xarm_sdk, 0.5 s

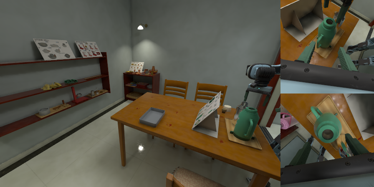R 483 59 1058, 0 1 -100, 68 -74 -1, 90. L 475 252 1097, 4 -79 -61, -100 -5 -1, 60. Base. Camera 1183 913 1413, 13 -93 -36, -99 -13 -1
right.set_servo_cartesian([482.6, 59.4, 1058.3, -179.6, -0.3, 42.5])
right.set_gripper_position(695)
left.set_servo_cartesian([474.6, 252.2, 1096.8, -179.4, -52.3, -87.8])
left.set_gripper_position(464)
base.move(0.0, 0.0, 0.0)

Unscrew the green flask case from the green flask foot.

right.set_servo_cartesian([483.6, 58.1, 1037.4, -179.6, -0.4, 42.5])
left.set_servo_cartesian([475.7, 247.4, 1065.9, -179.5, -53.5, -87.9])
left.set_gripper_position(325)
base.move(-0.1, -0.1, 0.0)
